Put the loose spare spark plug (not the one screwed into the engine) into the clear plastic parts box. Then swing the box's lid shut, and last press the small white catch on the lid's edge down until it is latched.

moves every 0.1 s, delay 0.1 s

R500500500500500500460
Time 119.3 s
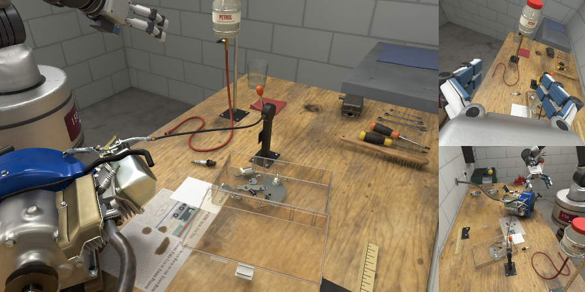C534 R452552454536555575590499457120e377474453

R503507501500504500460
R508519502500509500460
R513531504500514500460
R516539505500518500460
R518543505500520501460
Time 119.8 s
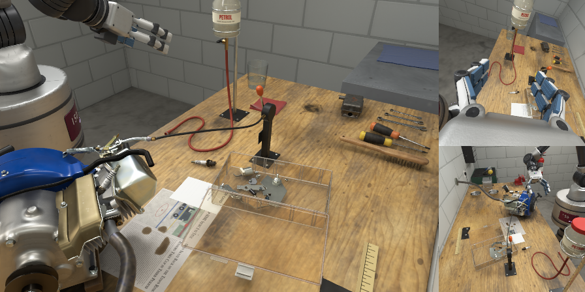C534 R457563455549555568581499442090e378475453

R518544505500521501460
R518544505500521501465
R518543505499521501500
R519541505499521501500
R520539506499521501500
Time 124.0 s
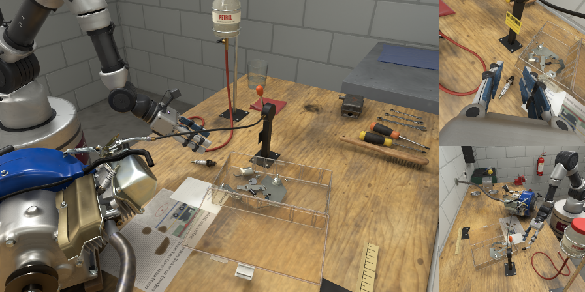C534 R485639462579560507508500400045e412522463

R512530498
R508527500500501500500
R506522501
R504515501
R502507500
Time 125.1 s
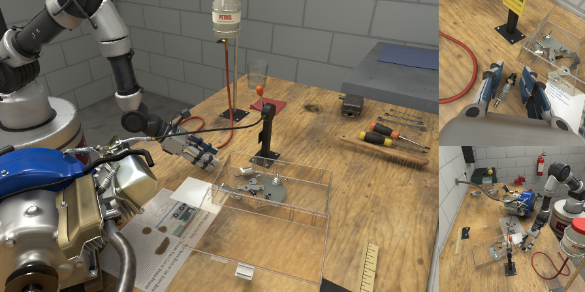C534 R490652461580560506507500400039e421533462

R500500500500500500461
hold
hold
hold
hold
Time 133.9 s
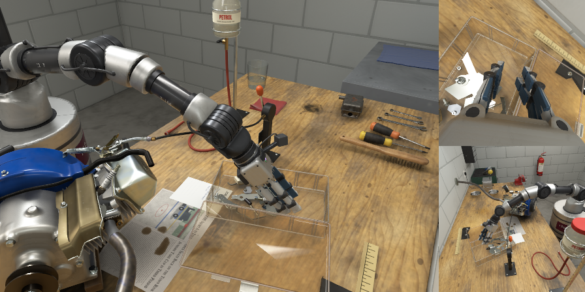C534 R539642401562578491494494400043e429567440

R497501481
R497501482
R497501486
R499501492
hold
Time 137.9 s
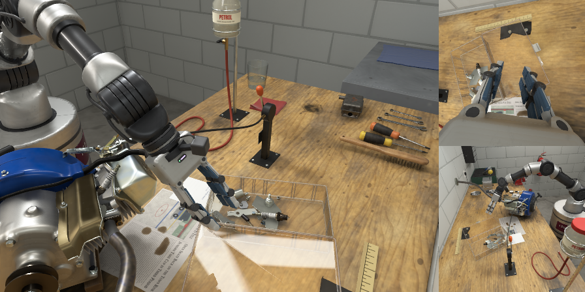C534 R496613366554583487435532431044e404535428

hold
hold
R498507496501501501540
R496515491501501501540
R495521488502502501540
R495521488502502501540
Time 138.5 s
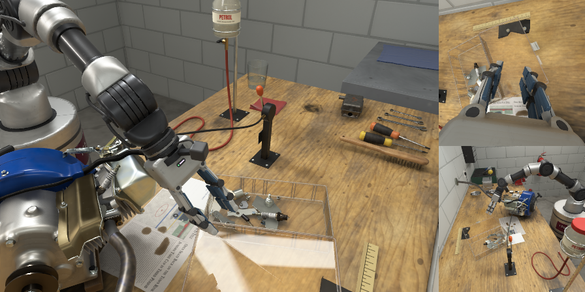C534 R495617363553584487434531432053e405538425

R495520489502502500540
R495520489502502500540
R495520489502502501540
R495519489502502501535
R495520489502502501500
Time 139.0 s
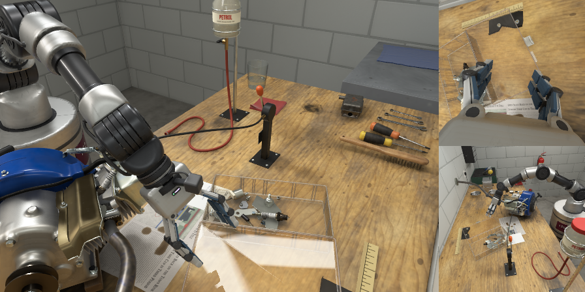C534 R493627358552585488431533435096e406546420

R495519489
R495521489501501501500
R496520489502502501500
R496520488
R497520488
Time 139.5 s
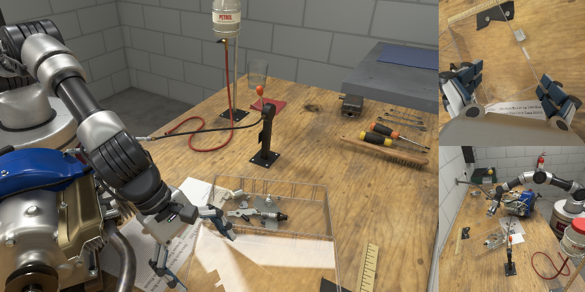C534 R490637352550586490429534438118e406555416

R498520492
R500520496
R505519499
R509517500
R510511503
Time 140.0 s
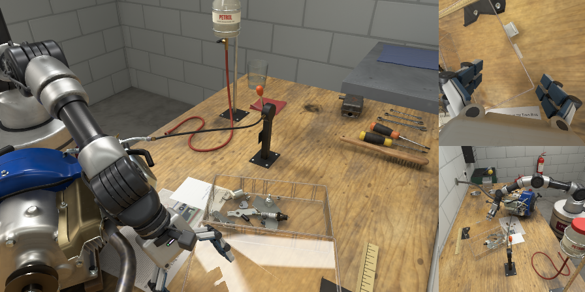C534 R491646349550586490429534439118e408564413

R507503505
R503489505499498500500
R501477503499496500500
R500469505498492501500
R499468507497489502500
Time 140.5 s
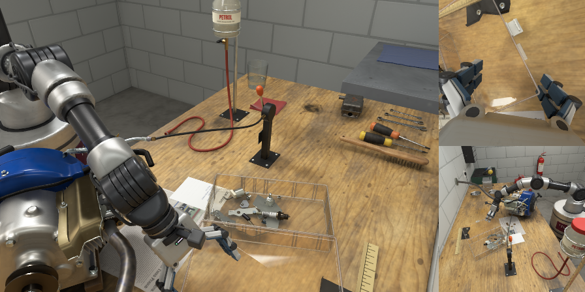C534 R493643351550586491431533436118e408561415

R499469512496485503500
R499471515496483503500
R499470518496481502500
R499468522497481502500
R499464527498483501500
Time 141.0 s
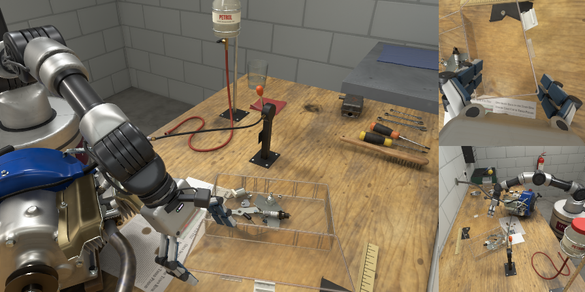C534 R492627358549587498451526417118e406551418

R500463532500484501500
R501463535501485500500
R501466537502486499500
R502472537502489499500
R502478534502492499500
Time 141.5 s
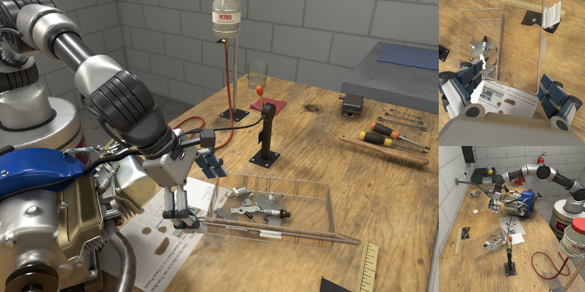C534 R492609374548587511474525407118e404537425

R502488521501495499500
R501496508501498500500
R500500500
hold
hold
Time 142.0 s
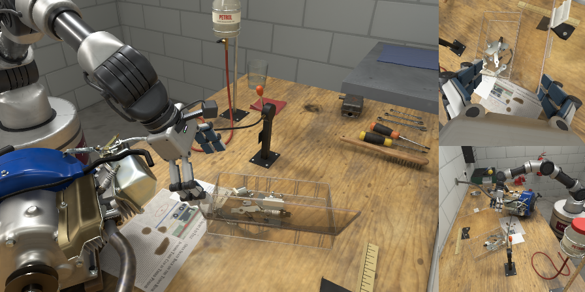C534 R493605381547587514480527406118e404534428

R506494508500499499472
R513488516501498499500
R519484522
R521485521500499500500
R529487524500499500500
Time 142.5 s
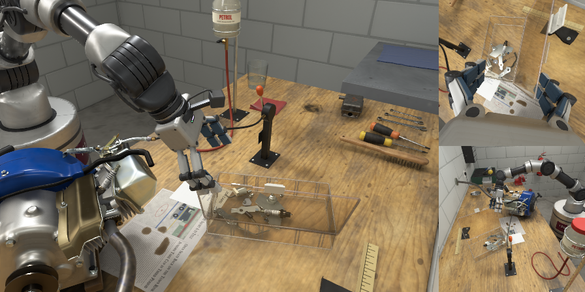C534 R498600388548586516482528406102e406534431

R535490528
R537495531
R531501530
R518514523502500499500
R507527516503501499500
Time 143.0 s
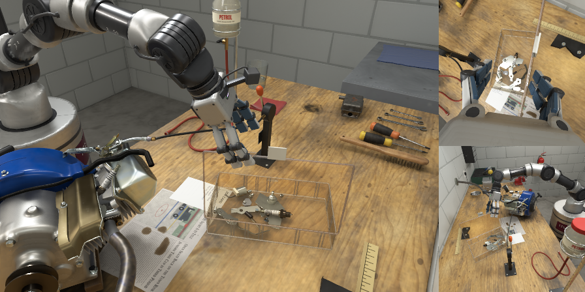C534 R514598401547587516482528406090e415540436

R499535511504501499500
R498533512504501499500
R500527515502498498500
R504522517499494498500
R507516517495489496500
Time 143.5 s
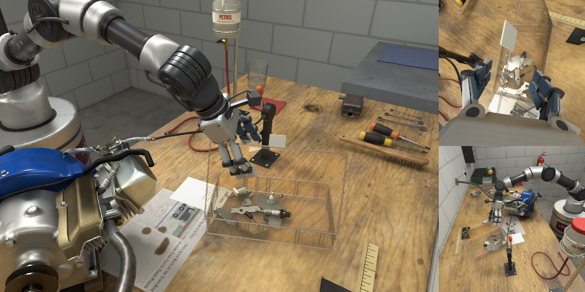C534 R515613408549585521484533407090e416540437

R508512515493486495500
R507509512491484495500
R508508511491483495500
R508508511491483495500
R508508511492483494500
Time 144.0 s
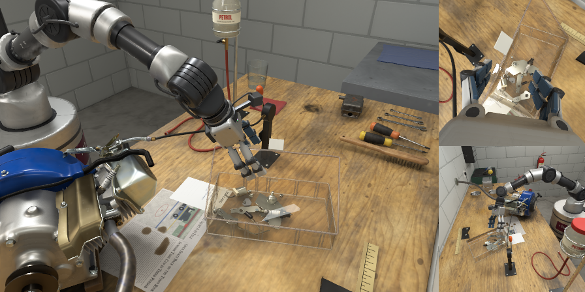C534 R519618415550584523511520403090e418542440

R507508510493483494500
R507510511493483493500
R507511511495483493500
R507511511496483492500
R506510510497483491500
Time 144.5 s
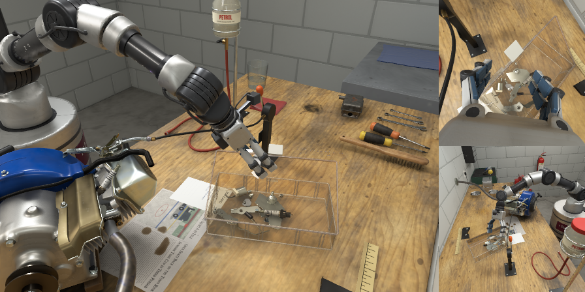C534 R522623421552581528541506409090e421546440

R505510510497483491500
R505509511496483491500
R505510511495483491500
R505511511493484491500
R504512511492484491500
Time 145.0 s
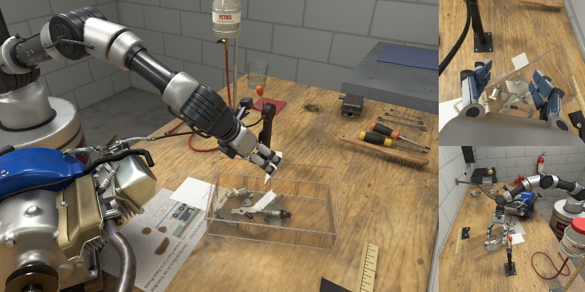C534 R525628427554575538566491425090e423552439

R503513511491484493500
R503514510490484494500
R502516510490485496500
R502517509490486498500
R501515508490487499500
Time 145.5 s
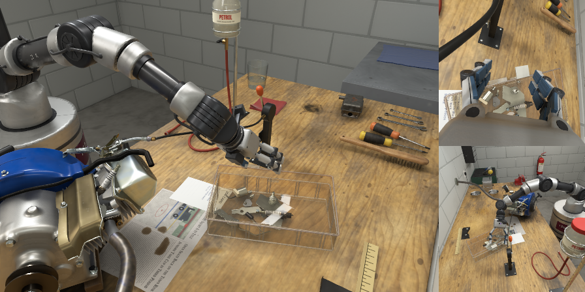C534 R526635432551576540581473448090e426557440

R501513506491489500500
R501510504494493500500
R500509503
R497505502499499500500
R494500502
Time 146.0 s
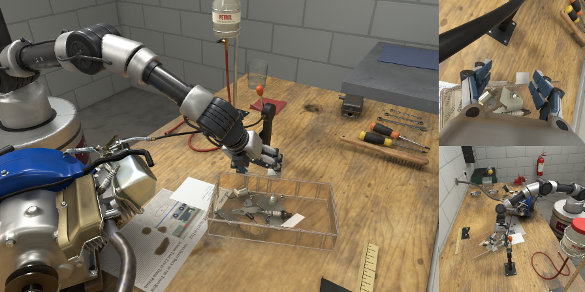C534 R527641434546580538587468463090e428560442

R492489497
R490481492
R494478489
R501482490
R504489494
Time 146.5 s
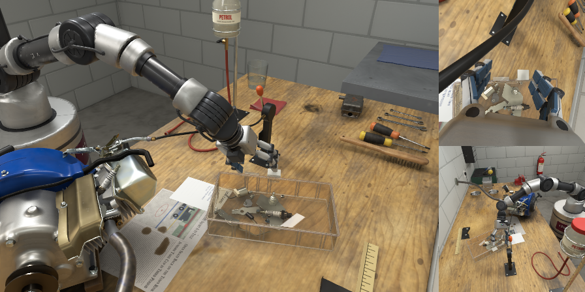C534 R523634432546580538587468463090e425554441

R503495497
hold
hold
hold
R503499501501505502460
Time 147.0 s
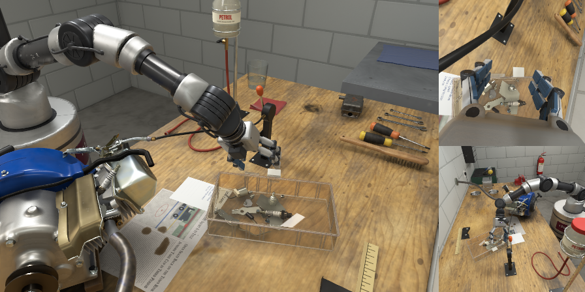C534 R524632431546580538587468463090e425555441

R506499503503510505460
R509499505504514506460
R509500506504516507460
R509499507504517508460
R510499507504518508460
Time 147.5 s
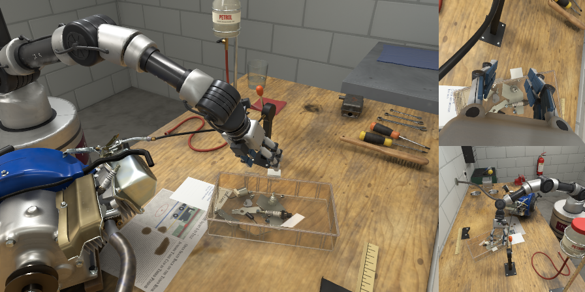C534 R528632433545583533579480442060e427555444

R510500506504518508460
R510500506504518507460
R510499506504518507460
R510499506504517507467
R509500505504516507500
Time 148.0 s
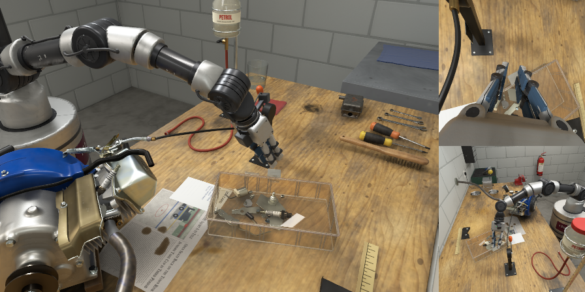C534 R533631436543587525559494420015e430560448

R507502504503514507500
R504508503502509504500
R501515502501504502500
R498517499
R498515498
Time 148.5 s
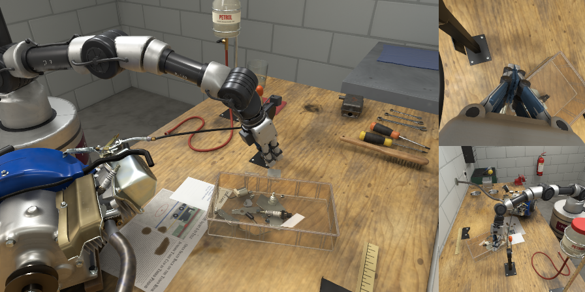C534 R535636437540589522548501412000e432566449

R497512497
R497510497
R497508496
R498506496
R498505496
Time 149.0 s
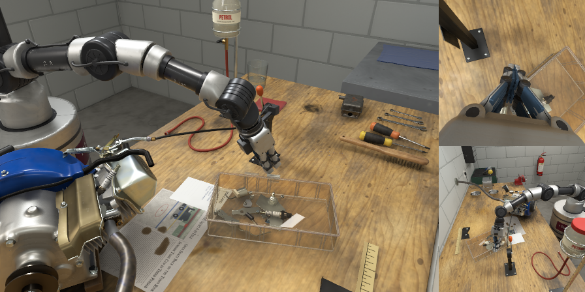C534 R533641436540589522548500412000e432566448

R499504496
R499503497
R499501499
R499494502
R498487505
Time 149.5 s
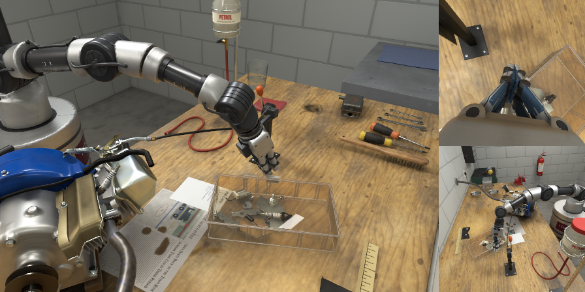C534 R533641435540589522548500412000e432566448

R497479505
R495477504
R497484502
hold
hold
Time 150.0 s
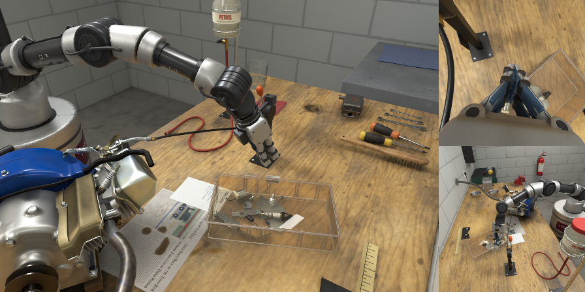C534 R531633436540589522548500412000e430558449

hold
hold
R502505502496497500500
R504511503493494501500
R505516504492493501500
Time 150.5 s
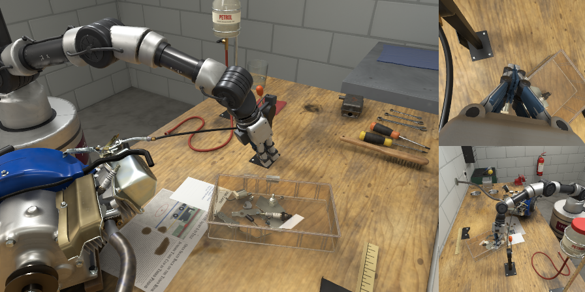C534 R532635437539590520551497414000e431560450

R504516502493495501500
R502516500
R500514499498499500500
R499511496
R499506495
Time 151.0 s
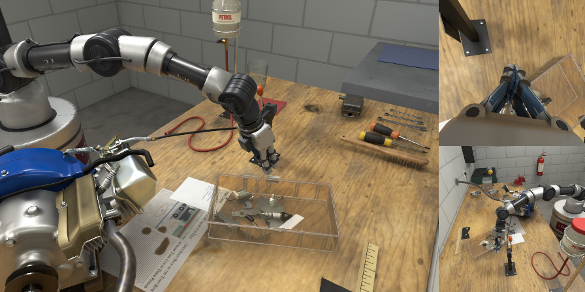C534 R533642437537592515555491417000e433565452

R500503495
R500503495
R499504495
R499504495
R499504495
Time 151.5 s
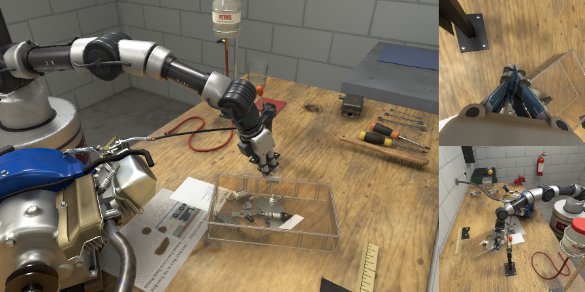C534 R533644435537592515555491417000e433567450

R499504495
R499503496
hold
hold
hold
R501498502
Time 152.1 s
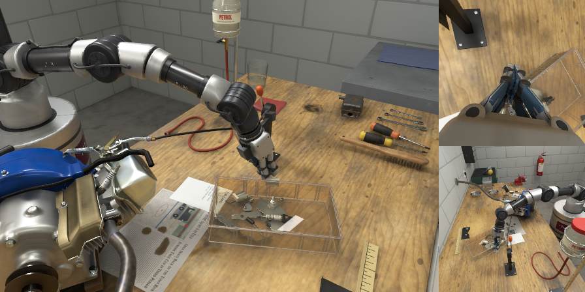C534 R532645433537592515555491417000e433568450

R501493504
R500481504
R497469499
R493467485500502499500
R489473470500505498500
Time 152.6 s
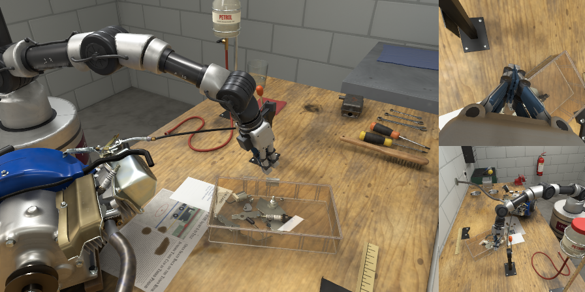C534 R531635432538591515554491417000e431561450

R486485455501508498500
R484493447501509497500
R483499444501510496500
R483500443500510496500
R483500443500510496500
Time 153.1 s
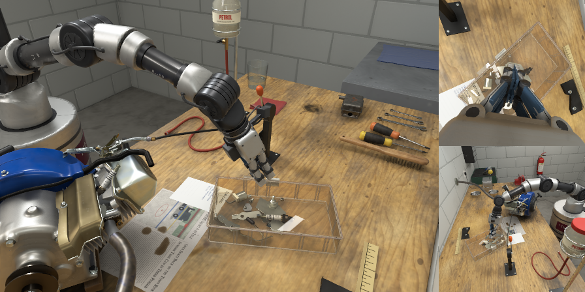C534 R523631407545589509540489409000e424555439

R484500443500510497500
R484500443500510497500
R484500443500510496500
R485504444500510496500
R487509450500509497500
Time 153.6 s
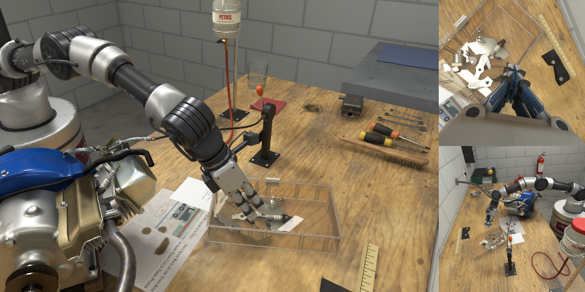C534 R515631378552586502523488404000e418560426

R495522467500506498500
R502531485
R507532500
R507524508
R506512513
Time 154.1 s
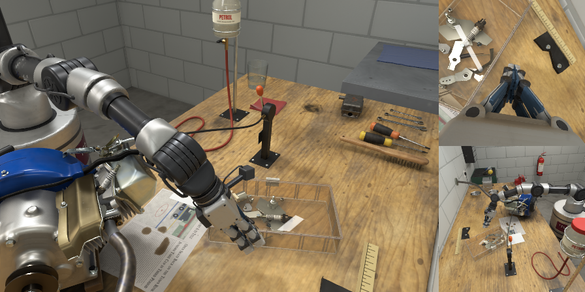C534 R515644371553585499518488402000e418573422

R503504515
R502500515
R500500515
R501500517
R501499518
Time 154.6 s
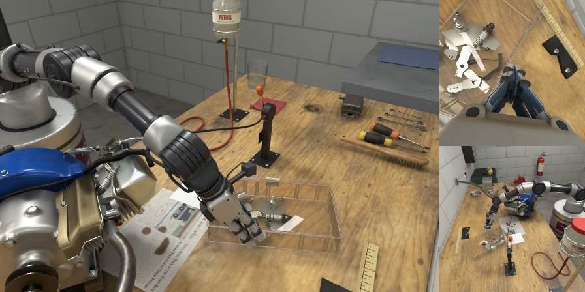C534 R516645378553585499518487402000e420565426

R501500520500500500500
R501500521
R501500521
R501500521
R501500520
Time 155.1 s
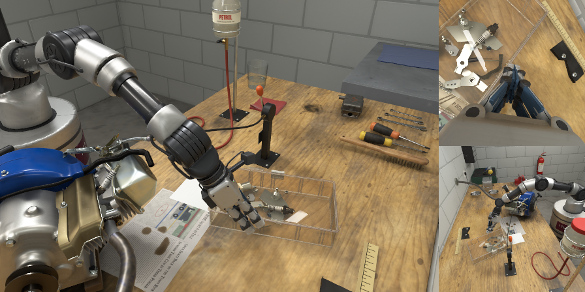C534 R517645388553585498518487402000e420557431

R501500520
R501500519
R501500517
R501500512
R500500506
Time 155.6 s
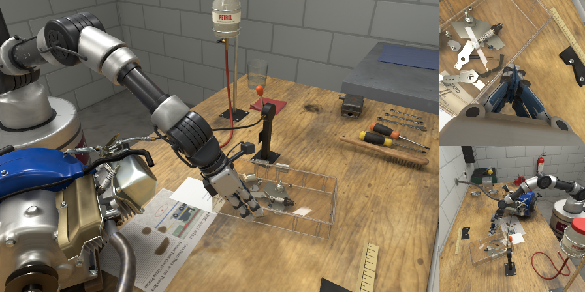C534 R517645397553585498518487402000e421552435

hold
R500500501
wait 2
R496493490500500500540
R493484480500500500540
R491471477499500498540
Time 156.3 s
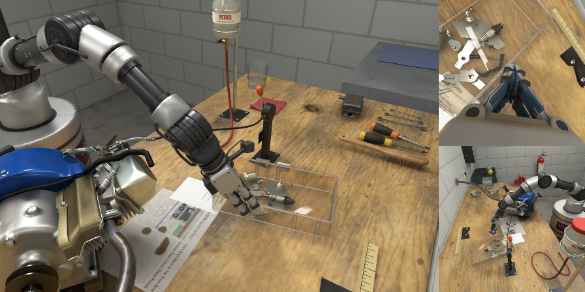C534 R516643395553585498518487402002e420550434

R492463485499500497540
R495454497498500495540
R497450506497500493538
R498450514497499490500
R498453519496499489500
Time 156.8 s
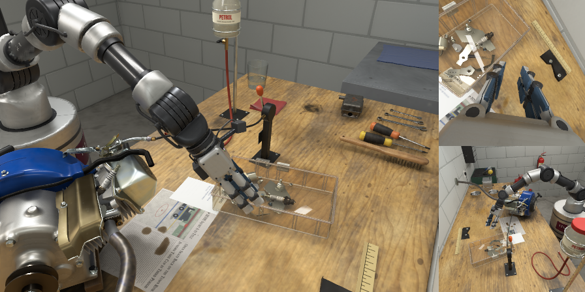C534 R513622392560580496517482403045e412535437

R499461518496499490500
R499471515497499492500
R500484509499499495500
R500493504500500497500
R500498501500500499500
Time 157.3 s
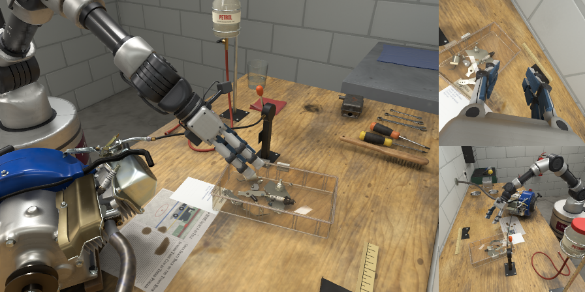C534 R513607399571570493515475404060e406524443

hold
hold
hold
hold
hold
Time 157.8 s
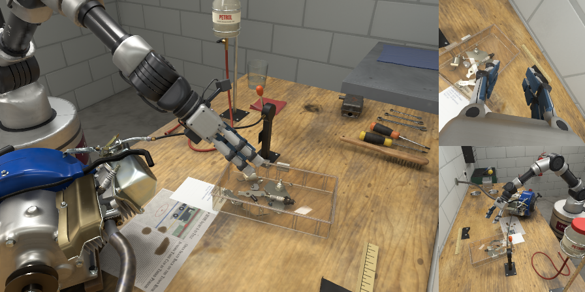C534 R513607399571570493515475404060e405524443

hold
hold
hold
hold
hold
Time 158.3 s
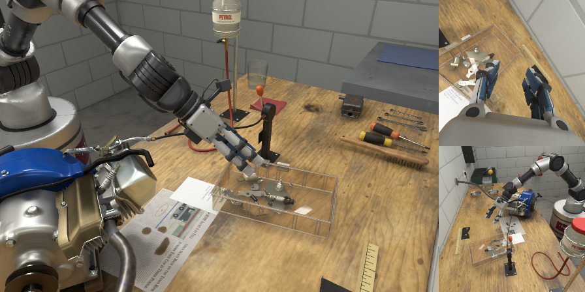C534 R513607399571570493515475404060e405524443

done
